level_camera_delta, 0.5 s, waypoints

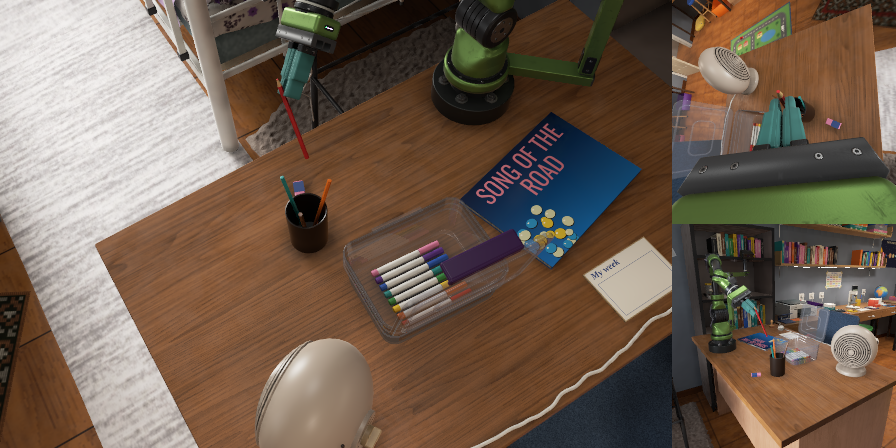R -95 868 784, -32 64 -70, -64 40 66, 6. Camera 1172, -2 85 52, 100 2 0

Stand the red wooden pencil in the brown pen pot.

R539550513515460543494
